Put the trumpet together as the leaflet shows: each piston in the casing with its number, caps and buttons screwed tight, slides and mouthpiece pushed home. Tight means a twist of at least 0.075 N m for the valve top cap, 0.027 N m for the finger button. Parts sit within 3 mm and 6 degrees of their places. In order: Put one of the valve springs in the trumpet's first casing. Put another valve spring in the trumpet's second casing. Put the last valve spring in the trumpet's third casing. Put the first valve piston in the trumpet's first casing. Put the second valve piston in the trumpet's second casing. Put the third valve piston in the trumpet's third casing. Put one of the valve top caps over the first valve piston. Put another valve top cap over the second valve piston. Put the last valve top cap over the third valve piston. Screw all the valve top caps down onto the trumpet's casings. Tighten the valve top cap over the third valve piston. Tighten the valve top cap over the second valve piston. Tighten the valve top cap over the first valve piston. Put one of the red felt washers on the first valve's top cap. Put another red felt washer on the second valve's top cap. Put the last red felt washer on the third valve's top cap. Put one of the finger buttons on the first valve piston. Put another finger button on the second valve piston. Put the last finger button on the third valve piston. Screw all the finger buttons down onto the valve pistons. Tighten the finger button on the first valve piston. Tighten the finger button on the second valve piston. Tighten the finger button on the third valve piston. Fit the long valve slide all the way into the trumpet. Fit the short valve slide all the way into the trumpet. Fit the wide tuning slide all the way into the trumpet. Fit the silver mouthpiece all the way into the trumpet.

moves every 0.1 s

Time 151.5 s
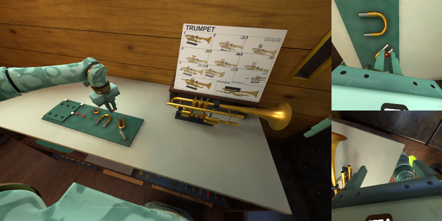C548 R607574273500600500526500403110e637540210 L439610344500600501562499579013e386542295 E515548

L563481497500499500500
L563480497
L563480497
L564480497
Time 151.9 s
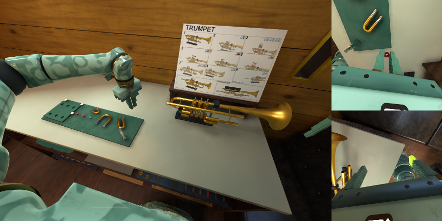C548 R607574273500600500526500403110e637540210 L466601342500600501561500579013e402539307 E515548

L563481496500499499500
L563480496
L563480497
L563480497
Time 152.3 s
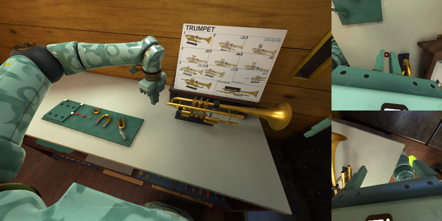C548 R607574273500600500526500403110e637540210 L494593341500600500560500580013e425536316 E515548

L564480497
L564480497501499499500
L562481497
L559482497
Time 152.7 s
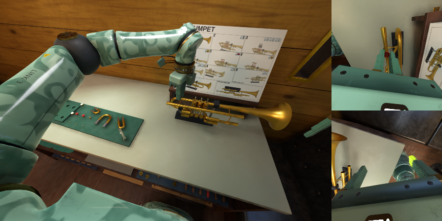C548 R607574273500600500526500403110e637540210 L521585339500600500559500581013e451531317 E515548

L545490498
L529499499
L513502500
hold
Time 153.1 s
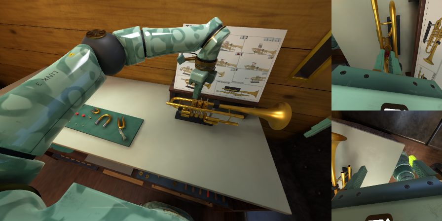C548 R607574273500600500526500403110e637540210 L536583338500600500559499581013e466529314 E515548

hold
hold
hold
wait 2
L499499501
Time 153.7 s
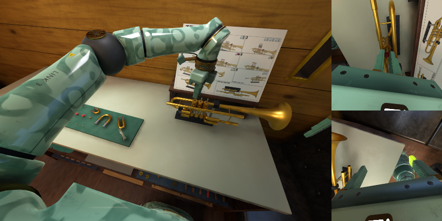C548 R607574273500600500526500403110e637540210 L536583338501600501559499581013e466530314 E515548

hold
L499500500
L499500499
hold
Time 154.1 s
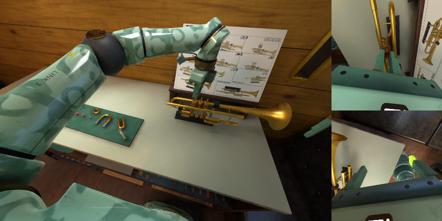C548 R607574273500600500526500403110e637540210 L535583338501600501559499581013e466530314 E515548

hold
L499500501
L499501502
L499503501
L500503500
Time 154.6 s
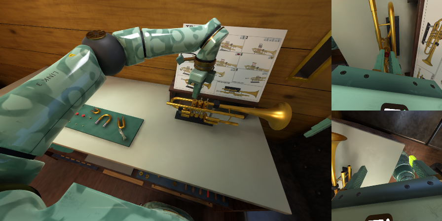C548 R607574273500600500526500403110e637540210 L535583339501600501559499581013e466530314 E515548

L500504500
L500504499
L500504499
L499503500
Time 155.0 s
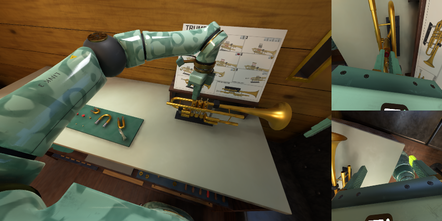C548 R607574273500600500526500403110e637540210 L535586339501600501559499581013e466531314 E515548

hold
hold
hold
hold
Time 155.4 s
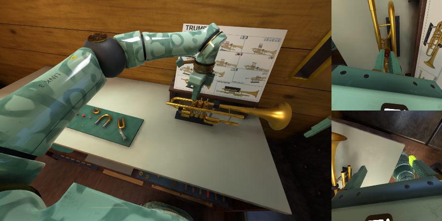C548 R607574273500600500526500403110e637540210 L535586339501600501559499581013e465531315 E515548

hold
L500499499
hold
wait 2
L500504499
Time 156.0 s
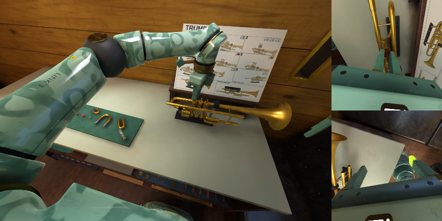C548 R607574273500600500526500403110e637540210 L535586339501600501559499581013e465531315 E515548

L500508499
L500509500
L500507500
hold
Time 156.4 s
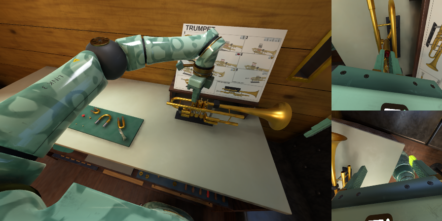C548 R607574273500600500526500403110e637540210 L535589338501600501559499581013e466533315 E515548

L499501499500500500512
hold
L500500500
hold
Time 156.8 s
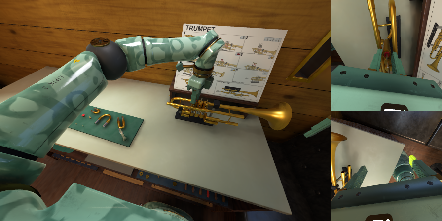C548 R607574273500600500526500403110e637540210 L535590338501600501559499581025e466534315 E515548

L500497500
L498488499
L493481500
L473489501500498500500
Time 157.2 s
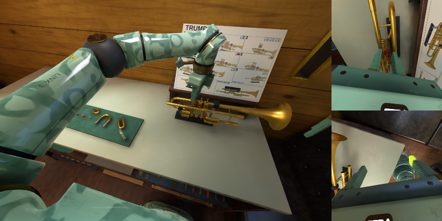C548 R607574273500600500526500403110e637540210 L534586339501600501559499581025e464531315 E515548

L452503503500497500500e451506511
L439512504499496500500
L436515504499496500500
L437515503500496501500
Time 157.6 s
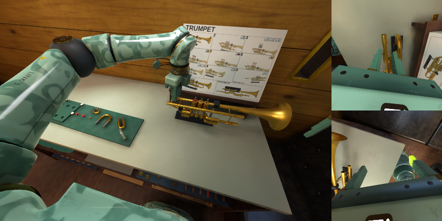C548 R607574273500600500526500403110e638540210 L511589341501600501555499584025e440534318 E515548

L438514503500496501500
L437514503499497500500
L437515503499497500500
L437516503499496501500
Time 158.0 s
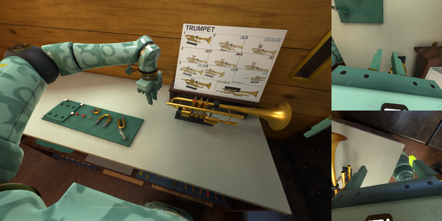C548 R607574273500600500526500403110e637540210 L484595343501600501551498586025e416537314 E515548

L438515504499496501500
L438514504500496501500
L439514504500496500500
L438514503500496500500
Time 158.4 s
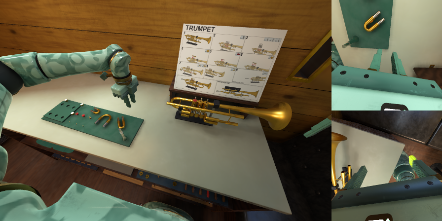C548 R607574273500600500526500403110e637540210 L458601345501600501545498589025e396539304 E515548

L438514503500497501500
L439514504500497501500
L439514504500496500500
L438514504500496500500
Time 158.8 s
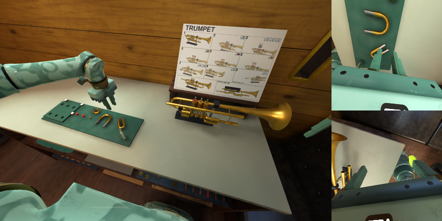C548 R607574273500600500526500403110e637540210 L431608347501600501541498591025e383541292 E515548

L438514504500496501500
L439514503500496501500
L439514504500496500500
L439513504500496500500
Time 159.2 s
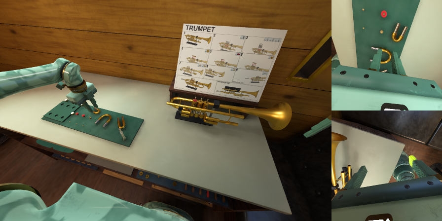C548 R607574273500600500526500403110e637540210 L404614349501600501535499594025e377543283 E515548

L442514503501497501500
L460516502501498501500
L478516502
L492511502
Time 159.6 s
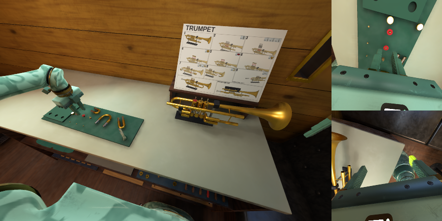C548 R607574273500600500526500403110e638540210 L386621351501600501532499595025e376545281 E515548

hold
hold
hold
L500504497500499500500
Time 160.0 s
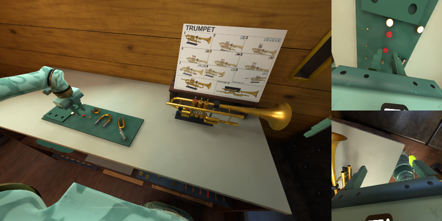C548 R607574273500600500526500403110e637540210 L386622351500600501532498595025e376545281 E515548

L501509496
L501510497
L500508499
L500507499
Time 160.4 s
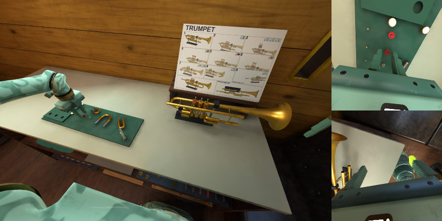C548 R607574273500600500526500403110e637540210 L386626350500600501531499595025e376546281 E515548

L500507500
hold
L500501500500500500485
hold
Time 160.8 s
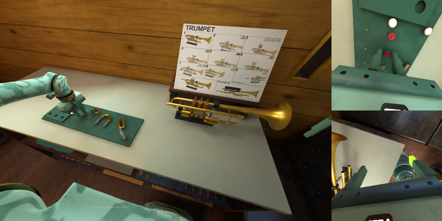C548 R607574273500600500526500403110e637540210 L386628350501600501531499595017e376546282 E515548

hold
hold
L500498499
L501491499500500499495
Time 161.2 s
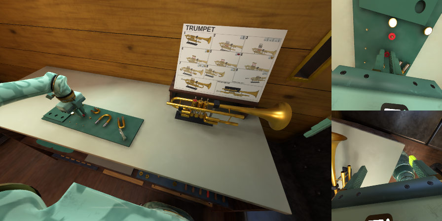C548 R607574273500600500526500403110e637540210 L386628350501600501531499595014e376546282 E515548

L505484499
L519482498
L536482497
L551482497499500501500
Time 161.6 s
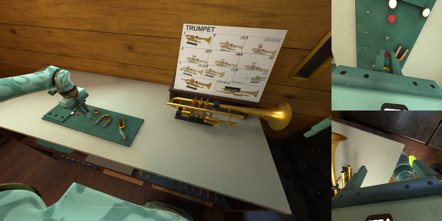C548 R607574273500600500526500403110e638540210 L397620349501600502531498595014e375545281 E515548

L558482496
L561482495499499500500e511494517
L561481496
L561481496
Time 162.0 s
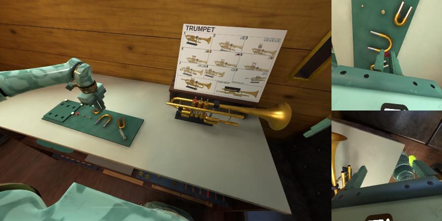C548 R607575273500600500526500403110e637540210 L420613347500600501530499595014e380543287 E515548

L560482495
L561482496
L560482496500499499500
L560482495
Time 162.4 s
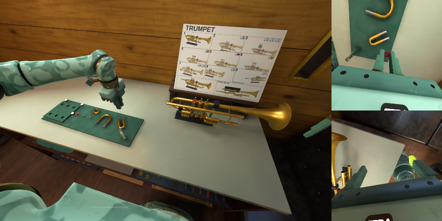C548 R607575273500600500526500403110e637540210 L449604345501600501529499596014e390542298 E515548

L560481495
L560481496500500500500
L561481496
L561481496
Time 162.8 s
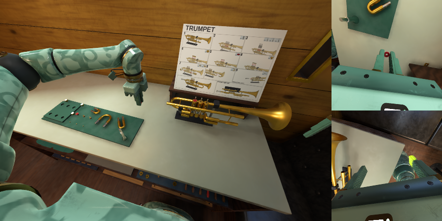C548 R607575273500600500526500403110e637540210 L472597343500600500529500596014e407539310 E515548

L560482495
L560482495500499499500
L560481495
L561481496
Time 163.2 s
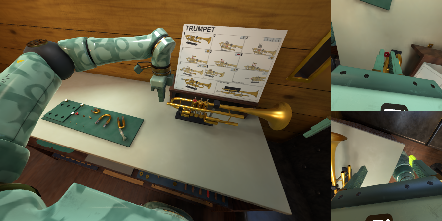C548 R607575273500600500526500403110e637540210 L502588340501600499528500596014e429535317 E515548

L561481496
L561481496
L561482495501499500500
L559483496
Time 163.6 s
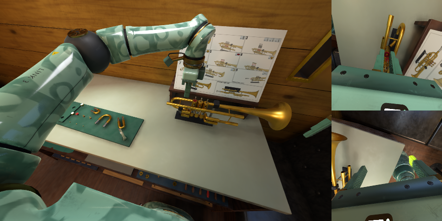C548 R607575273500600500526500403110e637540210 L525581338500600499527501596014e455530317 E515548

L555486496501500499500
L536500498
L515515500
L503514501
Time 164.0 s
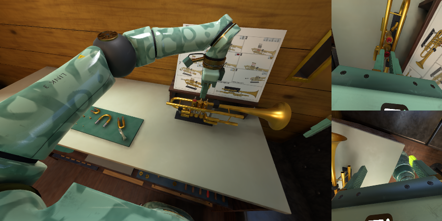C548 R607575273500600500526500403110e637540210 L541581337500600500527500596014e472530312 E515548

hold
L499500500
hold
hold
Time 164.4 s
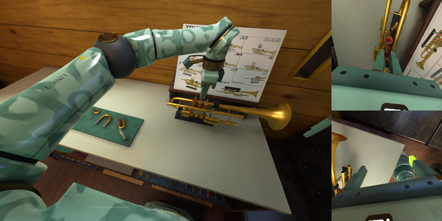C548 R607575273500600500526500403110e637540210 L542583337501600500527500596014e472530312 E515548

hold
hold
L499500500
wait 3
L500500499
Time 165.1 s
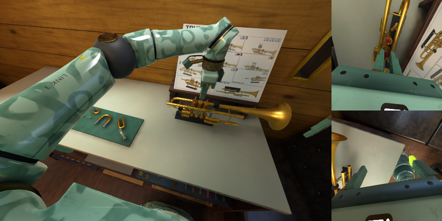C548 R607575273500600500526500403110e637540210 L541583337501600500527500596014e472530312 E515548

L500502499
L499503499
L499503500
L500503500
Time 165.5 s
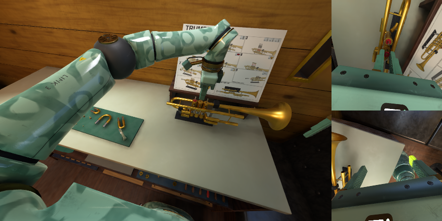C548 R607575273500600500526500403110e637540210 L541584337501600500527500596014e472531312 E515548

L500504499
L500504499
L500503500
L500502500
